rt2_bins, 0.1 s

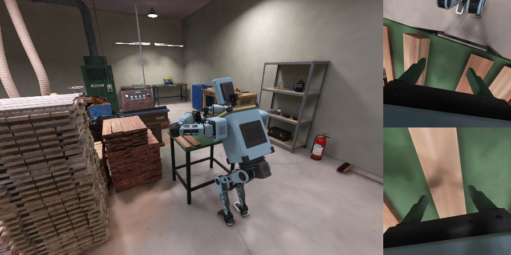R 605 -11 95, -1 0 -100, -1 100 0, 90. L 364 185 156, 0 -40 -92, 0 92 -40, 90. Base. Camera -937 1019 786, 82 -44 -36, -48 -88 -1

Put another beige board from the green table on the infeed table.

0 128 128 129 128 128 128 47 128 128 128 128 128 128 47 128 128 128
